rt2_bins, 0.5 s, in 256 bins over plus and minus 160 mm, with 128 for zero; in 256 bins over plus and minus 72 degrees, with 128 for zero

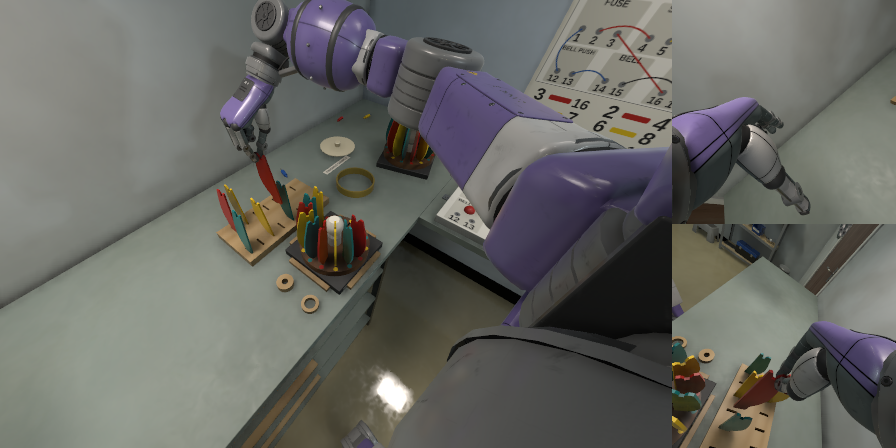R 562 -222 250, 0 1 -100, -5 100 1, 0, tips 14 40 123, 18 53 125, 7 43 66, -10 41 58. L 448 271 412, 0 0 -100, -100 0 0, 96, tips 15 12 123, 21 -106 124, 4 -106 125, -13 -107 122. Base. Head -41 49. Camera 112 -50 559, 49 -42 -76, -65 -76 0

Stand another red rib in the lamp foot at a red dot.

0 93 80 200 131 128 94 255 129 127 129 128 128 128 128 129 126 128 129 127 128 128 128 128 128 128 0 128 128 128 128 128 128 128 128 128 128 128 128 128 128 128 128 128
